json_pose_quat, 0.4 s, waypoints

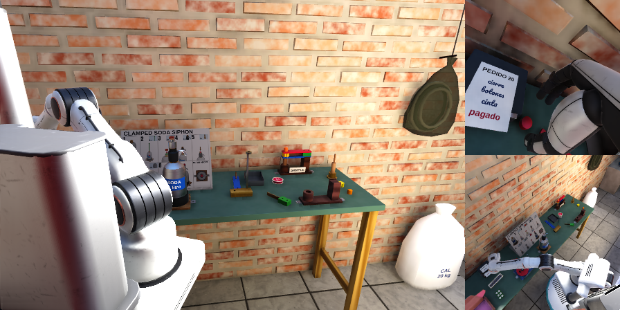R 505 664 78, 3 0 -100, 99 11 3, 72, tips 21 20 177, 34 113 178, 9 113 178, -14 57 94, -30 55 85. Base. Camera -416 -344 586, 91 24 -33, 26 -97 1
{"arm": {"position": [0.505, 0.664, 0.078], "rotation": [0.010, 0.668, 0.744, 0.008], "gripper": 0.072, "thumb": [0.021, 0.020, 0.177], "index": [0.034, 0.113, 0.178], "middle": [0.009, 0.113, 0.178], "ring": [-0.014, 0.057, 0.094], "little": [-0.030, 0.055, 0.085]}, "base": [0.000, 0.000, 0.000]}

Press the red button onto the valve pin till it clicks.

{"arm": {"position": [0.506, 0.663, 0.057], "gripper": 0.047, "thumb": [0.022, 0.034, 0.177], "index": [0.034, 0.099, 0.178], "middle": [0.009, 0.100, 0.178], "ring": [-0.014, 0.057, 0.093], "little": [-0.030, 0.056, 0.085]}}
